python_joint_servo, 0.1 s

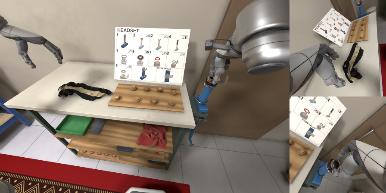R joints 122 80 -103 140 74 -78 95, 544 -237 149, 2 -10 -99, 98 -19 4, 21, tips 14 24 134, 17 76 135, 7 47 69, -11 45 61. L joints 51 96 -23 98 121 -80 -26, 554 481 177, 0 0 -100, -64 77 0, 81, tips 11 -2 134, 25 -100 136, 7 -100 135, -11 -100 131. Torso joints 482. Base. Head 5 42. Camera 137 8 390, 74 7 -67, 9 -100 0
right.servo_j([2.127, 1.392, -1.803, 2.444, 1.300, -1.366, 1.659])
right.gripper.move(0.021)
right.move_thumb(0.014, 0.024, 0.134)
right.move_index(0.017, 0.076, 0.135)
right.move_middle(0.007, 0.047, 0.069)
right.move_ring(-0.011, 0.045, 0.061)
left.servo_j([0.898, 1.669, -0.408, 1.704, 2.108, -1.405, -0.454])
left.gripper.move(0.081)
left.move_thumb(0.011, -0.002, 0.134)
left.move_index(0.025, -0.100, 0.136)
left.move_middle(0.007, -0.100, 0.135)
left.move_ring(-0.011, -0.100, 0.131)
torso.move(0.482)
base.move(0.000, 0.000, 0.000)
head.move(0.088, 0.732)

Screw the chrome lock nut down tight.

right.servo_j([2.069, 1.557, -1.786, 2.436, 1.319, -0.997, 1.067])
right.gripper.move(0.025)
right.move_thumb(0.014, 0.022, 0.134)
right.move_index(0.017, 0.079, 0.135)
right.move_middle(0.007, 0.047, 0.077)
right.move_ring(-0.011, 0.044, 0.068)
left.servo_j([0.896, 1.669, -0.409, 1.705, 2.107, -1.403, -0.455])
left.move_thumb(0.011, -0.001, 0.134)
left.move_index(0.025, -0.100, 0.135)
base.move(0.000, 0.000, -0.001)
